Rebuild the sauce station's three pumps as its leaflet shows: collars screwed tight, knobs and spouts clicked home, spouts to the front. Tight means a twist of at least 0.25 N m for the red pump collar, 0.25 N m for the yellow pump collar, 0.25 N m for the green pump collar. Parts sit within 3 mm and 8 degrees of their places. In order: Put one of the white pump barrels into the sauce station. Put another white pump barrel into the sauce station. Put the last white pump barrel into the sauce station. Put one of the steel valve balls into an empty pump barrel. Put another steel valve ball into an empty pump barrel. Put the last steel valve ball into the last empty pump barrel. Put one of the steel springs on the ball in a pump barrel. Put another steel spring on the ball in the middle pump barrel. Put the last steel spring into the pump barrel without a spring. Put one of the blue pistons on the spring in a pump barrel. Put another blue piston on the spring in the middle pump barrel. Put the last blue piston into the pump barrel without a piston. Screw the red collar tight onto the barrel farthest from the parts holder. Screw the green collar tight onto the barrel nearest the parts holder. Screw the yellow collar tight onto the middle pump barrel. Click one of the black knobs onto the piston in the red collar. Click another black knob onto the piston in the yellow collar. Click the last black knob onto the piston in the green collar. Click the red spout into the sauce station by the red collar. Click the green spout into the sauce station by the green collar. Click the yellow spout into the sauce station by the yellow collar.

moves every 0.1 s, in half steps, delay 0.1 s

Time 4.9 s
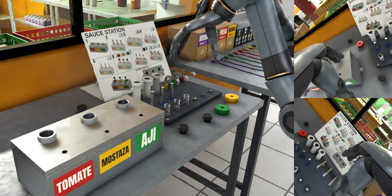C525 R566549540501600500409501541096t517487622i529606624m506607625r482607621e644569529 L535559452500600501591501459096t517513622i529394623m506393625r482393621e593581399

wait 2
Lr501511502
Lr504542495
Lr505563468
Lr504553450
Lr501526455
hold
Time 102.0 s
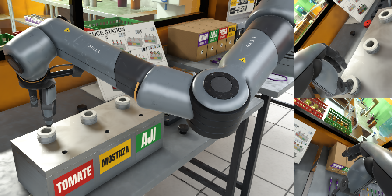C525 R588517586501600500453501588096t517487622i529606623m506607625r482607621e666531563 L440587412498600501525502403034t517478624i526428625m506428625r487460566e526550355

L557478582500514500500
L561486586499516499500
L560490587500516497500
L560490585501514499500
L561494583500514500500
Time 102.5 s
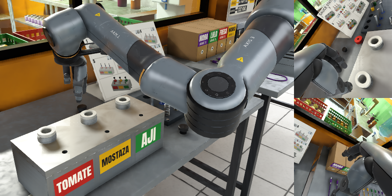C525 R588517586501600500453501588096t517487622i529606623m506607625r482607621e666531563 L456582435498600501511501401034t517478624i526428625m506428625r487460566e526550356

L564496583500516500500
L567502583501516499500
L568508579501514499500
L570512577500514500500
L573516575500514500500
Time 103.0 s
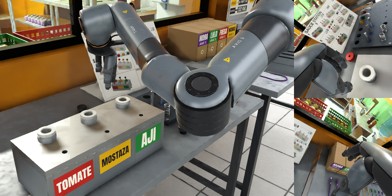C525 R588517586501600500453501588096t517487622i529606623m506607625r482607621e666531563 L474582457499600500498500400034t517478624i526428625m506428625r487460566e522553361

L574520570501514499500
L575526569501516499500
L575530566500516500500
L575532563500514500500
L577536562501514499500
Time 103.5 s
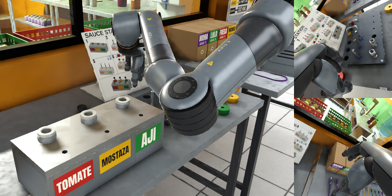C525 R588517586501600500453501588096t517487622i529606623m506607625r482607621e666530563 L493588474499600500485500401034t517478624i526428625m506428625r487460566e518558369

L578538560501514499500
L577540559501514499500
L575542558500516500500
L577542556500516500500
L577540556500514500500
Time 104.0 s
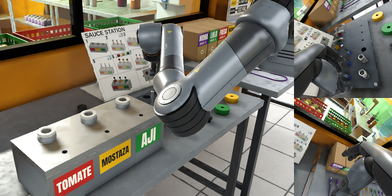C525 R588517586501600500453501588096t517487622i529606623m506607625r482607621e666530563 L516600492499600500470499405034t517478624i526428625m506428625r487460566e517566381

L575538555501514499500
L562532545501512499500
L544524532500508500500
L526514520500504500500
hold
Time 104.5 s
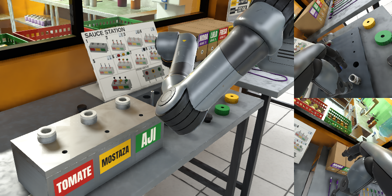C525 R588517586501600500453501588096t517487622i529606623m506607625r482607621e666530563 L532608504500600499460499408034t517478624i526428625m506428625r487460566e518574394

L501500501
hold
hold
L500514500
L499528501
L499540501501500499500
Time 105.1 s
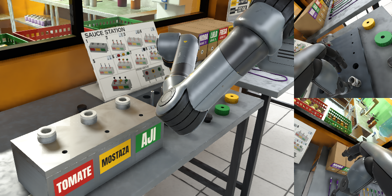C525 R588517586500600499453501588096t517487622i529606623m506607625r482607621e666531563 L533610505500600500460500408034t517478624i526428625m506428625r487460566e519574395

L500544500
L500538500
L500526500
L501514499
hold
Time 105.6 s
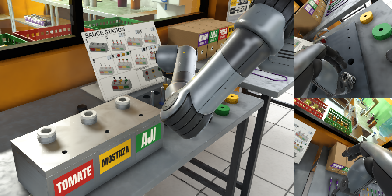C525 R588517586500600499453501588096t517487622i529606623m506607625r482607621e666531563 L533619505501600500460500408034t517478624i526428625m506428625r487460566e521576395

L500500500
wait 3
Lt500494500i499505500m500506500
hold
Lt500494500i499506500m500506500
Lt500495500i499506500m500506500
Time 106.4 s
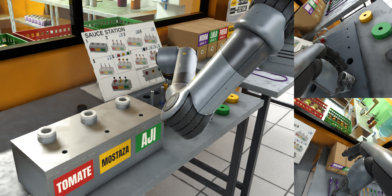C525 R588517586500600499453501588096t517487622i529606623m506607625r482607621e666531563 L533620505501600500460500408025t517474624i525432625m506433625r487460566e522577395

Lt500496500i499506500m500506500
Lt500495500i499506500m500506500
Lt500500499i499506500m500501500
Lm500500499
Lt500494498i500502499m500504498
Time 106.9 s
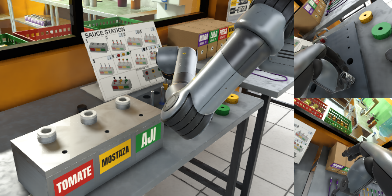C525 R588517586500600499453501588096t517487622i529606623m506607625r482607621e666531563 L533620505501600500460500408017t517472624i525440625m506437626r487460566e522577395

Lt501488498i500502499m500506498r500500497
Lt501489498
Li500503498r500500497
L500490500r500500497
L500472500r500500497
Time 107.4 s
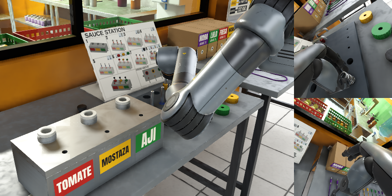C525 R588517586500600499453501588096t517487622i529606623m506607625r482607621e666531563 L533620505501600500460500408015t517470624i525439625m506438625r487460563e522577395

L493448496501498501500
L480428486500492500500r500500497
L462422473500486500500
L443428461500484500500e486476466
L430436454499482499500t501490497i500504499m500507497r500499498
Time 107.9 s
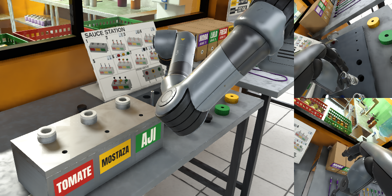C525 R588517586500600499453501588096t517487622i529606623m506607625r482607621e666531563 L527604501500600501467501406015t517470624i525439624m506438625r487460559e518573392

L426440452499482499500t501489497i500505499
L425442451500482500500m500508497
L426444449499482501500r500499499
L426446447499482501500
L425450442499482499500r500499499
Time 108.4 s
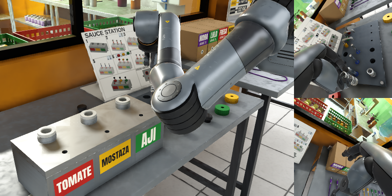C525 R588517586500600499453501588096t517487622i529606623m506607625r482607621e666531563 L506588487500600501483501401014t517469623i525440624m506438625r487458557e515564380

L426456438499482499500t501490498i500504499m500507497
L428460434499482501500t501489497
L429466430499482501500
L430474425500482500500e521484462
L433482420500482500500
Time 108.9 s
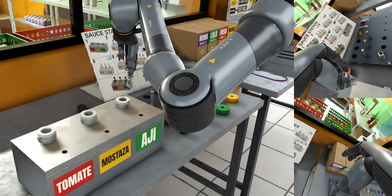C525 R588517586500600499453501588096t517487622i529606623m506607625r482607621e666531563 L487577470500600500500500400014t517469624i525440625m506438625r486457556e517555368

L437490415499482499500
L439498414497482500500
L442502411499482501500
L444504411499482501500
L447506414499482499500
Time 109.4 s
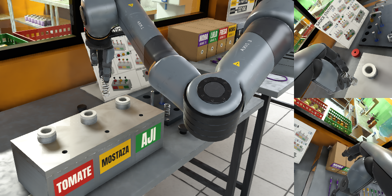C525 R588517586500600499453501588096t517487622i529606623m506607625r482607621e666531563 L470575446500600501518501402014t517469624i525440625m506438625r486457556e526553358

L454506427499484499500
L467504448499488501500
L481502470499494501500t500491498
L491500489t500492498i500503499m500506497
hold
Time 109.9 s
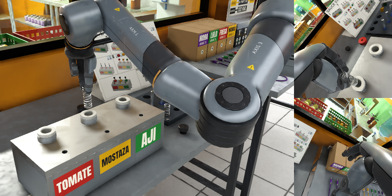C525 R588517586500600499453501588096t517487622i529606623m506607625r482607621e666531563 L460576431500600501528500404014t517470624i525440625m506438625r486457556e531553354

hold
hold
L501514504499500501500
L503526506497500503500
L503528506
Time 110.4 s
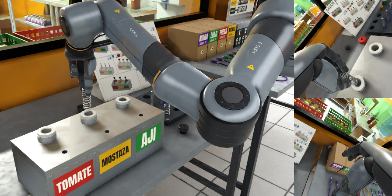C525 R588517586500600500453501588096t517487622i529606623m506607625r482607621e666531563 L460579432500600499528499404014t517470624i525440624m506438625r486457556e531553354

L501524501
L500522500
L500524500
L500532500
L500540500
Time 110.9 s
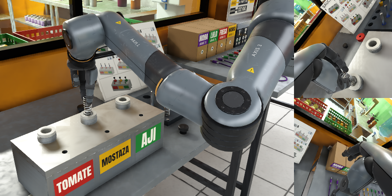C525 R588517586501600500453501588096t517487622i529606623m506607625r482607621e666531563 L461586432499600499528499404014t517470624i525440624m506438625r486457556e532555354

L500536500
L500526500
L500514500
hold
hold
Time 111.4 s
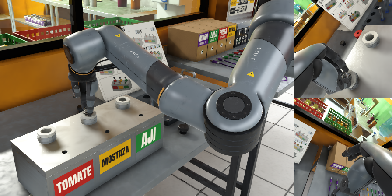C525 R588517586501600499453501588096t517487622i529606623m506607625r482607621e666531563 L461593432499600499528499404014t517470624i525440624m506438625r486457556e534558354

hold
Lt500496499i500501500m500503499
L500498500t500501500i500501500m500501500
Li500499500m500499500
L501494501t500501500i500498500m500498500
L506482503500502500500t500501500i500497500m500497500
L510468510500506500500t500503500i500497500m500497500
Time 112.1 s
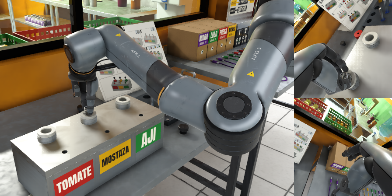C525 R588517586501600499453501588096t517487622i529606623m506607625r482607621e666531563 L461592433499600499528499404018t517472624i525438625m506436625r486457556e534558354

L531466531500514500500t500508500i501491500m500492500r500501504
L554472553500522500500t500506500i501491500r500502506
L568482568500526500500r500503507
L572492572500526497500r500501506
L572500575500528497500r500500504
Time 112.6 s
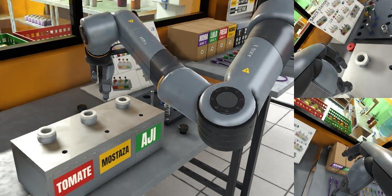C525 R588517586501600500453501588096t517487622i529606623m506607625r482607621e666531563 L473585445499600499511499401034t517478624i526428625m506428625r487460563e531556355

L572506575501528499500
L574510573501528499500r500500502
L574514573501526499500r500500501
L572518572501526499500
L572524572501528499500
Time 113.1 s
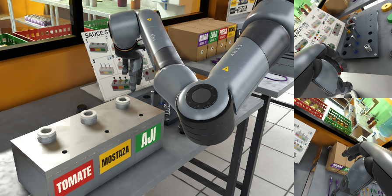C525 R588517586501600500453501588096t517487622i529606623m506607625r482607621e666531563 L493587465500600499485499401034t517479624i526428625m506428625r487460567e524558362

L571530570501528499500
L568534570500526500500
L568536570501526499500
L568538568503526500500
L561548561503526500500e499534558
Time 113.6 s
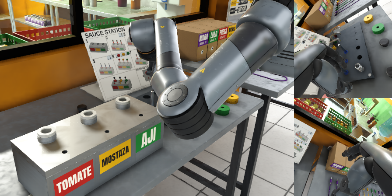C525 R588517586501600500453501588096t517487622i529606623m506607625r482607621e666531563 L513596484500600499460499408034t517479624i526428625m506428625r487460567e518564376

L551554551501524499500e505532552
L533550532501520499500
L516540515501512501500
L506522503501506501500
hold
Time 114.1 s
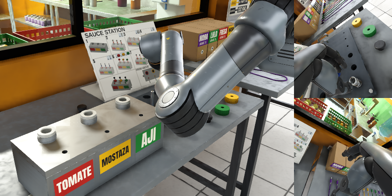C525 R588517586501600499453501588096t517487622i529606623m506607625r482607621e666531563 L522608494500600499445499417034t517479624i526428625m506428625r487460567e518571388

hold
hold
L499512501
L497528503500500497500
L499540501
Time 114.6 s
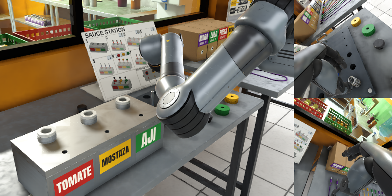C525 R588517586500600499453501588096t517487622i529606623m506607625r482607621e666531563 L522611494500600500444500417034t517479624i526428625m506428625r487460567e518571388

L499542501
L501536501
L501528501
L500516500
hold
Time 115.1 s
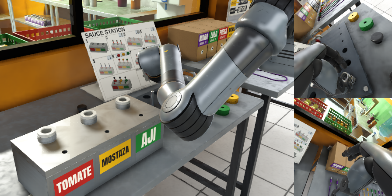C525 R588517586500600499453501588096t517487622i529606623m506607625r482607621e666531563 L522619494501600500444500417034t517479624i526428625m506428625r487460567e521574388

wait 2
Lt500494500i500505500m500506500
hold
Lt500494500i500505500m500506500
Lt500495500i500505500m500506500
Lt500495500i500505500m500506500
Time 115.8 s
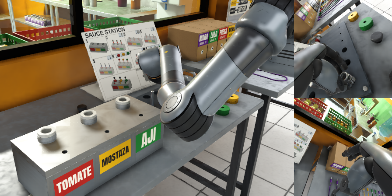C525 R588517586500600499453501588096t517487622i529606623m506607625r482607621e666531563 L522620494501600500444500417024t517473624i525433625m506433625r487460567e521574388

Lt500495500i500505500m500506500
Lt500499500i499505500m500502499
Li499505500
Lt500496499i500501500m500503499
Lt501490498i500501499m500505499r500500499
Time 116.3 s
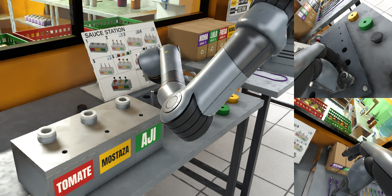C525 R588517586500600499453501588096t517487622i529606623m506607625r482607621e666531563 L522620494501600500444500417017t517471624i525439625m506438625r487460567e521574388

Lt501488497i500502499m500506499r500500497
Lm500505498
L500488500i500504499m500506498r500500497
L500470500m500506497r500500497
L497444497500498500500i500505498r500500497
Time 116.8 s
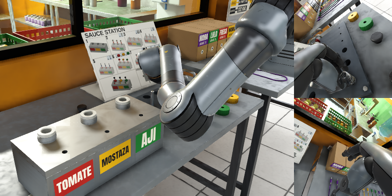C525 R588517586500600499453501588096t517487622i529606623m506607625r482607621e666531563 L522619494501600500444500417014t517469624i525438625m506438626r487460564e520574388

L493420493500496500500r500500497
L483408480500494500500r500500497
L469408466500494500500t501489497m500506498
L456416454500494500500t501488497i500505499m500507498r500499498
L445426445500492500500r500499498e491466460
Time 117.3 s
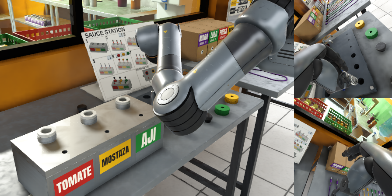C525 R588517586500600499453501588096t517487622i529606623m506607625r482607621e666531563 L518599490500600500448500415014t517469624i525438624m506439625r487460559e516567384

L439434437499492499500m500507497e497468458
L435440432499492499500r500499499
L433446431497492500500
L430452428497492500500
L428464428500494500500
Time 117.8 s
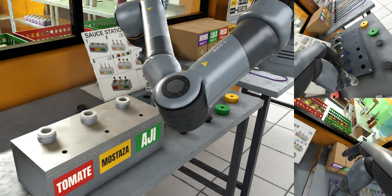C525 R588517586500600499453501588096t517487622i529606623m506607625r482607621e666531563 L502581473500600500454500411014t517469624i525438625m506439625r487458557e515558372

L428482428500494500500
L436496437499494499500
L455502452499496499500
L472504472
L489502489499498501500
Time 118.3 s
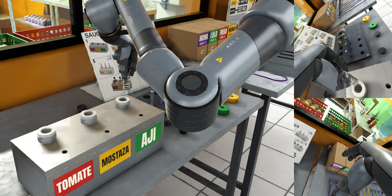C525 R588517586500600499453501588096t517487622i529606623m506607625r482607621e666531563 L485576456501600501459501409014t517469624i525438625m506439625r487458557e518553365

hold
hold
hold
L497514503
L497526506
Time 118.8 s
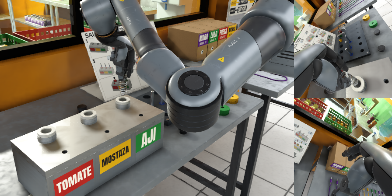C525 R588517586500600499453501588096t517487622i529606623m506607625r482607621e666531563 L483576455500600500460500408014t517469624i525438625m506439625r487458557e519553364

L497528506
L499524501
L500522500
L501524499
L500532500
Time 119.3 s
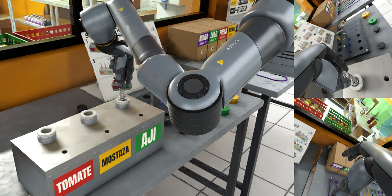C525 R588517586501600499453501588096t517487622i529606623m506607625r482607621e666531563 L483583456500600500460500408014t517469624i525438625m506439625r487458557e520555364

L500540500
L500536500
L500528500
L500514500
hold
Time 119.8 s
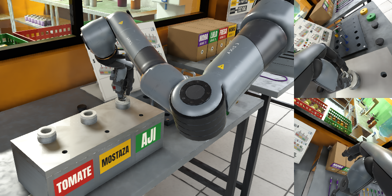C525 R588517586501600499453501588096t517487622i529606623m506607625r482607621e666531563 L483592456500600500460500408014t517469624i525438625m506439625r487458557e522558364

hold
Lt500494498i500503499m500503499
Lt500499500i500501500m500501500
Lt500501500i500499500m500499500
Lt500501500i500498500m500498500
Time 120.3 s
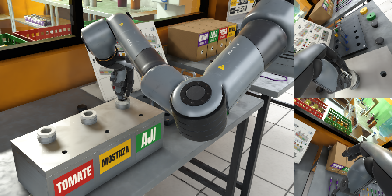C525 R588517586501600499453501588096t517487622i529606623m506607625r482607621e666531563 L483593456500600500460500408015t517470624i525438625m506438626r487458557e522558364

Lt500502500i500497500m500498500
Lt500502500i500497500m500497500
Lt500506499i501494500m500493499r500501504
Lt500504500m500494499r500501505
Li500497500r500501505
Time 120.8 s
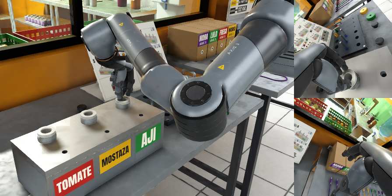C525 R588517586500600499453501588096t517487622i529606623m506607625r482607621e666531563 L483592456500600500460500408023t517473624i525434625m506434625r487458558e522558364

Lm500499500r500501506
Lt500499500
L500498500m500501500
L503490503r500500502
L503476506500498500500r500500501
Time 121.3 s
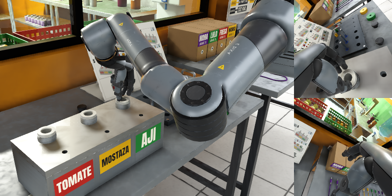C525 R588517586500600499453501588096t517487622i529606623m506607625r482607621e666531563 L483592456500600500460500408029t517476624i526431625m506430625r487460566e522558364

L513474524500494500500
L527486555500488500500
L540502579500484500500
L543516587500484500500
L546526590500484500500
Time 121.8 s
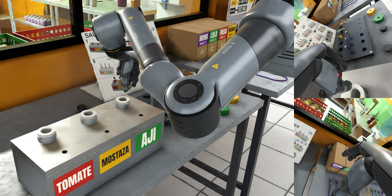C525 R588517586501600500453501588096t517487622i529606623m506607625r482607621e666531563 L488589466500600499467500406028t517475624i526431625m506431625r487460567e519559368

L546528590500482500500
L544528589503482500500
L546528590503482500500e503542562
L546528587501482501500e505542566
L543526585501484501500e505536566
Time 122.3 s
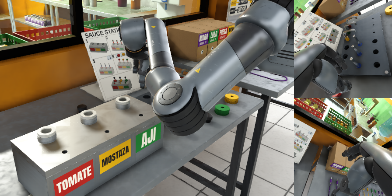C525 R588517586501600500453501588096t517487622i529606623m506607625r482607621e666530563 L500596490501600499482499402028t517475624i526431625m506431625r487460567e516567383

L536522572501486501500
L527516552501490501500
L516510530501494501500
L507504510
hold
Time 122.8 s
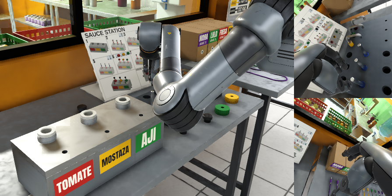C525 R588517586501600499453501588096t517487622i529606623m506607625r482607621e666531563 L509601507500600499493499400028t517475624i526431625m506431625r487460567e517574397

hold
hold
L500516500
L499532501
L499542501501500499500
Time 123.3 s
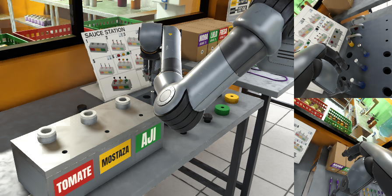C525 R588517586500600499453501588096t517487622i529606623m506607625r482607621e666531563 L509602507500600500493500400028t517475624i526431625m506431625r487460567e518574397

L500546500
L500540500
L500530500
L500516500
hold
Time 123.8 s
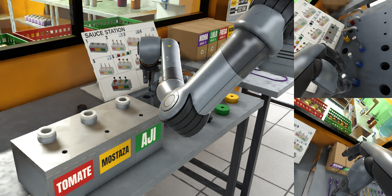C525 R588517586501600499453501588096t517487622i529606623m506607625r482607621e666531563 L509612507500600500493500400028t517475624i526431625m506431625r487460567e521576396

hold
Lt500496500i500503500m500503500
Lt500494500i499506500m500505500
Lt500494500m500505500
Lt500494500i499506500m500505500
Lt500494500i499506500m500505500
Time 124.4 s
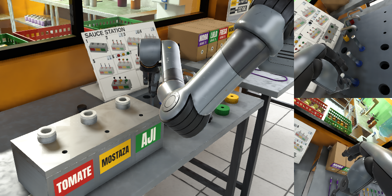C525 R588517586500600499453501588096t517487622i529606623m506607625r482607621e666531563 L509613507500600500493500400017t517470624i525436625m506436625r487460567e521577396

Lt500494500i499506500m500505500
Lt500494500i499506500m500505500
Lt500494500i499506500m500506500
Lt500498499m500501499
Lt501493497i500503498m500502498r500500499
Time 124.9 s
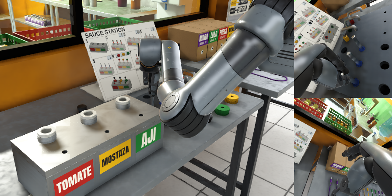C525 R588517586500600499453501588096t517487622i529606623m506607625r482607621e666531563 L509613507500600500493500400004t517464625i524444626m506442626r487460567e521577396

Lt501488495i500504497m500504497r500500497
Lt501489496i500503498
L500496500t501491497r500500497
L500480500i500504499m500505498r500500497
L497460497r500500497
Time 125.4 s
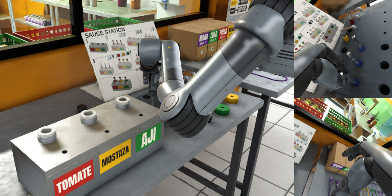C525 R588517586501600499453501588096t517487622i529606623m506607625r482607621e666531563 L509613507500600500493500400002t517462623i524445624m506441624r487460563e521577396

L486438489500498500500r500500497
L469424478500496500500
L447428465500494500500t501490497i500505498m500506497r500499497
L432440455499492499500t501489496m500507497
L423448449499492499500t501488496r500499498
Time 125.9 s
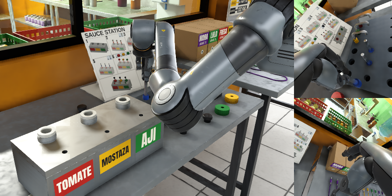C525 R588517586500600499453501588096t517487622i529606623m506607625r482607621e666531563 L500596502500600501497501400002t517462623i524445624m506442624r487459559e516571393

L422450448500492500500r500499498
L422452448500492500500
L422454448500492500500r500499499
L422454445499492501500
L423456441499492501500
